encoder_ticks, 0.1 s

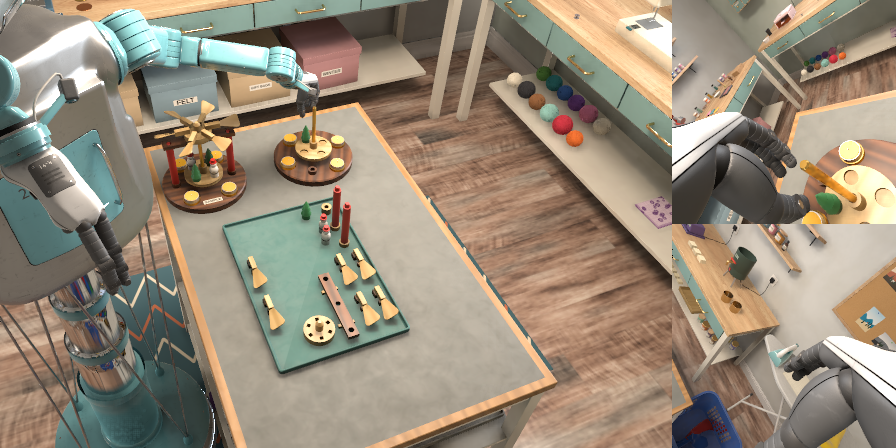R joints 112 29 -68 102 78 -109 73, 439 -115 614, 0 0 -100, 100 -8 0, 96, tips 15 -12 123, 21 106 124, 4 106 125. L joints -50 33 55 96 19 -71 76, 32 726 165, -1 3 -100, 28 -96 -3, 31, tips 15 -24 124, 24 -70 126, 7 -69 126. Torso joints 558. Base. Camera 966 -324 1208, -42 54 -73, 76 65 4
3318,2375,1270,3209,2931,811,2874,96,15,-12,123,21,106,124,4,106,125,1480,2423,2669,3139,2266,1243,2910,31,15,-24,124,24,-70,126,7,-69,126,558,0,0,2048

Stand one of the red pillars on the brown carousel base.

3318,2375,1269,3211,2930,811,2875,96,15,-12,123,21,106,124,4,106,125,1495,2414,2737,3222,2282,1142,2855,31,16,-24,124,24,-69,126,7,-70,126,559,0,0,2048
